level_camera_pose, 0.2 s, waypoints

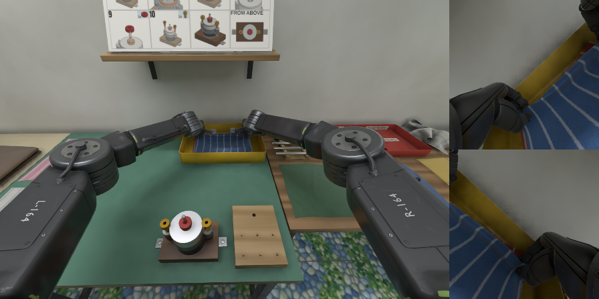R 92 443 626, 0 97 25, -2 -25 97, 0, tips 12 30 103, 18 39 104, 4 40 103, -10 38 102, -23 40 92. L -105 442 615, 0 97 25, 1 25 -97, 0, tips 15 -38 101, 20 -51 106, 3 -49 105, -10 -45 103, -24 -45 92. Base. Head 0 40. Camera 473, 0 65 76, 100 0 0
R523611407500597525498475597000t500500500i500500500m500500500r500500500l500500500 L474611404500597525501525403000t500500500i500500500m500500500r500500500l500500500 B500500500 E500500

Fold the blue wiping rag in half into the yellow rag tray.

R523611407500597526498474597000t504523490i497485492m501495498r500501500l499501500 Lt501481490i497517493m501507496 B500499500
